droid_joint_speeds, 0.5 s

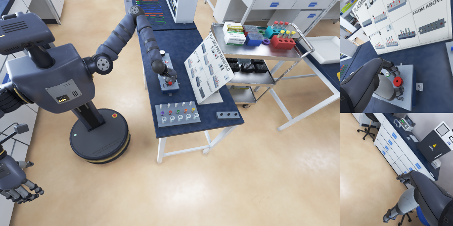R joints 105 53 -70 119 79 -97 62, 484 -200 1034, 0 0 -100, 100 0 0, 96, tips 15 -12 123, 21 106 124, 4 106 125, -13 107 122, -28 104 102. L joints 34 124 -49 129 72 -82 121, 266 574 876, 0 0 -100, 16 -99 0, 33, tips 16 -23 124, 24 -71 126, 7 -71 126, -10 -40 66, -21 -39 59. Torso joints 544. Base. Camera 791 104 1663, -36 36 -86, 58 81 9

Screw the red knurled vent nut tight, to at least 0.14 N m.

[0.00, 0.00, 0.00, 0.00, 0.00, 0.00, 0.00, 0.00, 0.000, 0.000, 0.000, 0.000, 0.000, 0.000, 0.000, 0.000, 0.000, 0.000, 0.000, 0.000, 0.000, 0.000, 0.000, -0.10, -0.13, 0.15, -0.11, 0.13, -0.27, 0.28, 0.67, 0.000, 0.000, 0.000, 0.000, 0.004, 0.000, 0.000, 0.004, 0.000, 0.000, 0.000, 0.000, 0.000, 0.000, 0.000, 0.000, 0.000, 0.000, 0.000]
